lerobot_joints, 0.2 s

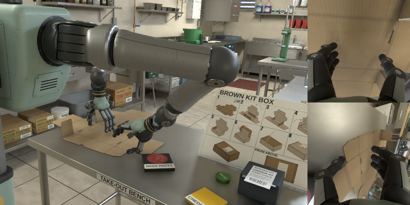R joints 82 73 -123 119 -21 19 41, 377 -172 63, 3 77 -63, 2 63 77, 67, tips 0 -45 145, 23 39 146, 0 39 147, -23 39 146. L joints 93 15 -118 93 -62 2 75, 506 58 37, -1 -1 -100, 4 100 -1, 105, tips 0 62 145, 23 -60 147, 0 -61 147, -23 -61 147. Torso joints 756. Base. Camera -472 -739 546, 85 44 -30, 47 -88 5
{"right_j1.pos": 82.5, "right_j2.pos": 73.3, "right_j3.pos": -123.1, "right_j4.pos": 119.0, "right_j5.pos": -21.3, "right_j6.pos": 18.6, "right_j7.pos": 41.1, "right_grip.pos": 53, "right_thumb_x.pos": 0.0, "right_thumb_y.pos": -45.2, "right_thumb_z.pos": 145.0, "right_index_x.pos": 23.0, "right_index_y.pos": 39.3, "right_index_z.pos": 146.4, "right_middle_x.pos": 0.0, "right_middle_y.pos": 39.1, "right_middle_z.pos": 146.6, "right_ring_x.pos": -23.0, "right_ring_y.pos": 39.1, "right_ring_z.pos": 146.3, "left_j1.pos": 93.4, "left_j2.pos": 15.2, "left_j3.pos": -118.2, "left_j4.pos": 92.9, "left_j5.pos": -61.7, "left_j6.pos": 2.4, "left_j7.pos": 75.1, "left_grip.pos": 83, "left_thumb_x.pos": 0.0, "left_thumb_y.pos": 62.1, "left_thumb_z.pos": 145.0, "left_index_x.pos": 23.0, "left_index_y.pos": -60.4, "left_index_z.pos": 146.8, "left_middle_x.pos": 0.0, "left_middle_y.pos": -60.6, "left_middle_z.pos": 147.0, "left_ring_x.pos": -23.0, "left_ring_y.pos": -60.6, "left_ring_z.pos": 147.0, "t1.pos": 756.3, "forward.pos": 0.0, "left.pos": 0.0, "turn_left.pos": 0.0}

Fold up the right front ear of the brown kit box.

{"right_j1.pos": 79.2, "right_j2.pos": 71.7, "right_j3.pos": -123.5, "right_j4.pos": 116.9, "right_j5.pos": -17.6, "right_j6.pos": 19.6, "right_j7.pos": 39.8, "right_grip.pos": 48, "right_thumb_x.pos": 0.0, "right_thumb_y.pos": -43.7, "right_thumb_z.pos": 145.1, "right_index_x.pos": 23.0, "right_index_y.pos": 36.8, "right_index_z.pos": 146.4, "right_middle_x.pos": 0.0, "right_middle_y.pos": 36.1, "right_middle_z.pos": 146.6, "right_ring_x.pos": -23.0, "right_ring_y.pos": 36.7, "right_ring_z.pos": 146.3, "left_j1.pos": 91.4, "left_j2.pos": 14.3, "left_j3.pos": -119.0, "left_j4.pos": 91.3, "left_j5.pos": -60.8, "left_j6.pos": 0.9, "left_j7.pos": 74.6, "left_grip.pos": 84, "left_thumb_x.pos": 0.0, "left_thumb_y.pos": 62.1, "left_thumb_z.pos": 145.0, "left_index_x.pos": 23.0, "left_index_y.pos": -60.4, "left_index_z.pos": 146.7, "left_middle_x.pos": 0.0, "left_middle_y.pos": -60.1, "left_middle_z.pos": 146.8, "left_ring_x.pos": -23.0, "left_ring_y.pos": -60.1, "left_ring_z.pos": 146.8, "t1.pos": 756.4, "forward.pos": 0.0, "left.pos": -0.1, "turn_left.pos": 0.0}
